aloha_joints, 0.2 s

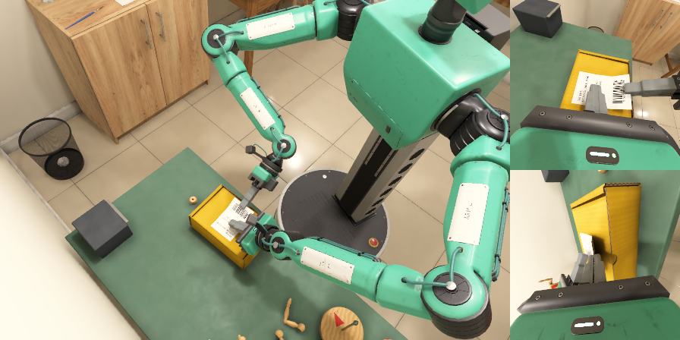R joints 75 25 -113 118 2 -70 9, 552 9 102, 78 31 -53, -49 -21 -84, 0. L joints 90 37 -125 102 31 -1 -129, 609 52 100, 33 -75 -57, -91 -41 0, 0. Torso joints 684. Base. Camera 810 404 1034, -31 -44 -84, -87 48 7
[1.575, 0.650, -2.189, 1.774, 0.545, -0.012, -2.247, 0.00, 1.313, 0.437, -1.977, 2.052, 0.027, -1.228, 0.164, 0.00, 0.684, 0.000, 0.000, 0.000]

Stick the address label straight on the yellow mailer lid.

[1.546, 0.644, -2.180, 1.741, 0.531, 0.002, -2.250, 0.00, 1.310, 0.436, -1.977, 2.049, 0.025, -1.225, 0.164, 0.00, 0.684, 0.000, 0.000, -0.001]
